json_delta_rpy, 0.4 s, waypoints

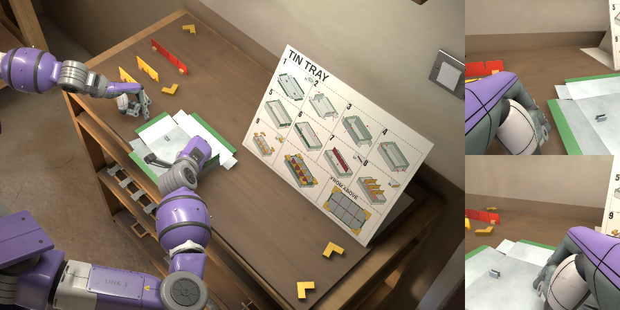R 583 -49 26, 13 57 -81, 97 9 22, 0, tips 21 43 80, 18 45 123, 6 44 74, -10 40 66. L 575 123 29, 6 -58 -82, -100 -2 -6, 0, tips 21 -44 80, 17 -48 125, 6 -44 74, -10 -40 66. Base. Camera 96 -784 1184, 39 45 -80, 74 -67 -1

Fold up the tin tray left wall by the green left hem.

{"right": {"position": {"x": -1.9, "y": -1.1, "z": -24.0}, "rotation": {"roll": -0.8, "pitch": 1.7, "yaw": -0.1}, "thumb": {"thumb_x": 0.9, "thumb_y": 0.5, "thumb_z": 0.2}, "index": {"index_x": -2.0, "index_y": 7.0, "index_z": 1.9}, "middle": {"middle_x": -0.2, "middle_y": -0.5, "middle_z": -0.1}, "ring": {"ring_x": 0.0, "ring_y": 0.0, "ring_z": -0.1}}, "left": {"position": {"x": 1.6, "y": -32.9, "z": 7.8}, "rotation": {"roll": -0.2, "pitch": 0.3, "yaw": 0.3}, "thumb": {"thumb_x": -0.1, "thumb_y": -0.7, "thumb_z": -0.4}, "index": {"index_x": 0.0, "index_y": 0.1, "index_z": 0.1}, "middle": {"middle_x": 0.0, "middle_y": 0.3, "middle_z": 0.4}, "ring": {"ring_x": 0.0, "ring_y": 0.0, "ring_z": -0.1}}, "base": {"forward": -0.1, "left": 0.2, "turn_left": 0.0}}
